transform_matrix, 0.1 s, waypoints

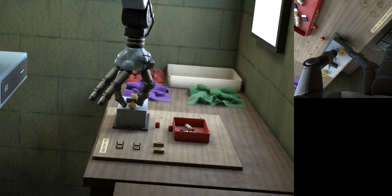R 503 275 909, 1 0 -100, -88 -48 -1, 34, tips 0 -30 176, 30 125 157, 0 28 178, -30 125 157. Camera 444 -1261 1326, 7 96 -26, 100 -5 7
matrix: 0.478 -0.879 0.008 0.503 -0.879 -0.478 0.005 0.275 -0.001 -0.009 -1.000 0.909; gripper: 0.034; thumb: 0.000 -0.030 0.176; index: 0.030 0.125 0.157; middle: 0.000 0.028 0.178; ring: -0.030 0.125 0.157

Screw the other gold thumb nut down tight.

matrix: 0.709 -0.705 0.005 0.503 -0.705 -0.709 0.004 0.275 0.000 -0.006 -1.000 0.902; gripper: 0.035
